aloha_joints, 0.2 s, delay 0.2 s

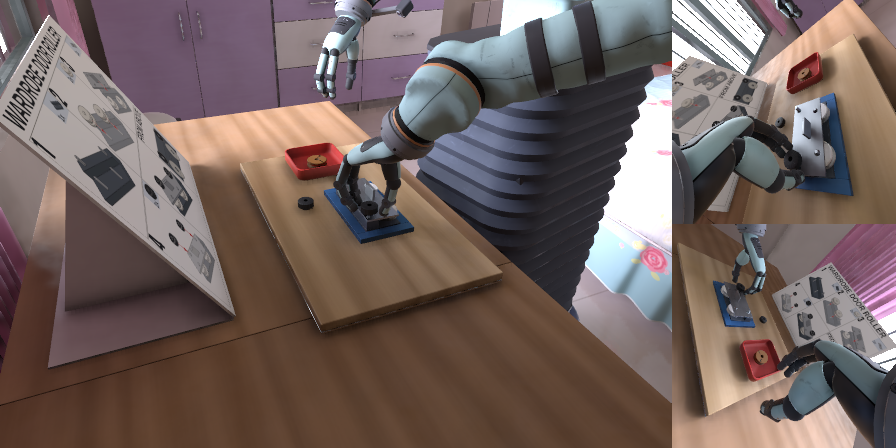R joints 63 58 -81 137 50 -89 109, 375 -114 128, 0 -1 -100, 95 31 0, 44, tips 12 11 105, 20 68 105, 5 68 105. L joints 66 55 -82 92 98 -36 -11, 498 140 58, -1 1 -100, -43 90 2, 28, tips 13 -19 105, 20 -60 106, 5 -59 105. Torso joints 254. Base. Camera 838 569 392, -46 -69 -55, -83 56 0
[1.146, 0.953, -1.435, 1.598, 1.703, -0.624, -0.186, 0.35, 0.013, -0.019, 0.105, 0.020, -0.060, 0.106, 0.005, -0.059, 0.105, 1.096, 1.019, -1.416, 2.390, 0.879, -1.549, 1.910, 0.54, 0.012, 0.011, 0.105, 0.020, 0.068, 0.105, 0.005, 0.068, 0.105, 0.254, 0.000, 0.000, 0.000]

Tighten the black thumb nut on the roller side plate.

[0.911, 0.885, -1.176, 1.825, 0.860, -1.114, 1.282, 0.38, 0.013, -0.017, 0.105, 0.020, -0.061, 0.106, 0.006, -0.060, 0.105, 1.095, 1.019, -1.416, 2.388, 0.878, -1.547, 1.908, 0.54, 0.012, 0.011, 0.105, 0.020, 0.068, 0.105, 0.005, 0.068, 0.105, 0.254, 0.000, 0.000, 0.000]
